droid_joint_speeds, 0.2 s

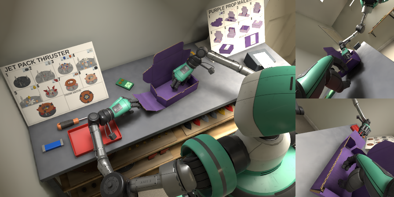R joints 70 26 -60 72 92 -74 -68, 560 -38 18, 14 4 -99, -19 98 1, 34, tips 15 21 124, 24 70 125, 6 71 125, -10 40 66, -21 39 59. L joints 36 61 -34 80 146 -69 -101, 503 249 51, 24 -64 -73, -5 75 -67, 26, tips 15 -26 124, 24 -67 126, 6 -67 125, -10 -40 66, -21 -39 60. Torso joints 240. Base. Camera -149 503 1035, 55 -27 -79, -43 -90 1

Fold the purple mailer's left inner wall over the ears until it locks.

[0.02, 0.02, 0.02, 0.06, 0.01, -0.03, 0.04, 0.55, -0.002, 0.005, -0.002, 0.000, 0.005, -0.002, 0.000, 0.000, 0.000, 0.000, 0.000, 0.000, 0.000, 0.000, 0.000, 0.15, -0.28, -0.06, 0.06, -0.16, 0.12, 0.15, 0.72, 0.000, 0.000, 0.000, 0.000, 0.000, 0.000, 0.000, 0.000, 0.000, 0.000, 0.000, 0.000, 0.000, 0.000, 0.000, 0.000, 0.000, 0.000, 0.00]
